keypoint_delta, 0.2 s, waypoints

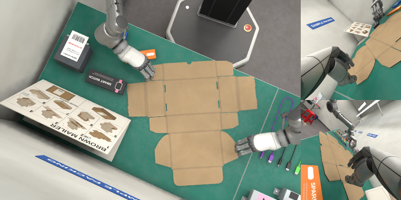R -24 1346 298, 26 87 -41, 75 -45 -48, 30, tips 15 27 134, 25 74 135, 6 74 135, -11 74 131. L 363 1344 -7, -41 86 -30, 89 45 9, 30, tips 15 -28 134, 25 -74 135, 6 -74 135, -11 -74 131. Base. Camera 1414, 0 99 14, 100 0 0

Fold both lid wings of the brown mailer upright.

R503530501504498497498502502t500499500i500499500m500499501r500500500 L494531499504502500495498501t500500500i500500500m500500500r500500500 B500500500
